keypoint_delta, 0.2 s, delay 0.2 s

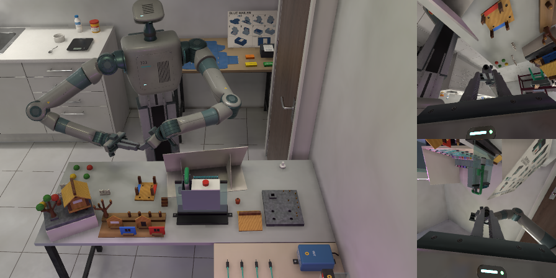R -389 1243 1470, 86 -17 -49, 49 0 87, 13. L -335 1198 1434, -58 69 42, -48 12 -87, 38. Base. Camera 1491, -1 63 77, 100 2 0

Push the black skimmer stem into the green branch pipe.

R500500500507500511494500489 L496509504497497501497497501 B500500500
